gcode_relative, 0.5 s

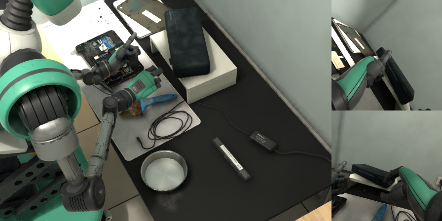R 533 52 146, 57 48 -67, 79 -7 61, 32, tips 15 23 125, 24 70 125, 6 70 125, -10 40 66, -21 39 59. L 571 175 129, 82 -57 2, -57 -82 -3, 0, tips 67 -94 80, 23 -42 60, 6 -41 60, -12 -35 47, -29 -43 56. Camera 126 -988 1412, 24 56 -79, 88 -47 -6

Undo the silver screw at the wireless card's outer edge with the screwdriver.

T1 G91 G1 X0.0 Y0.0 Z0.0 A0.0 B0.0 C0.0 S31.6
T2 G91 G1 X1.6 Y2.9 Z-0.8 A-0.3 B0.3 C2.8 S0.0
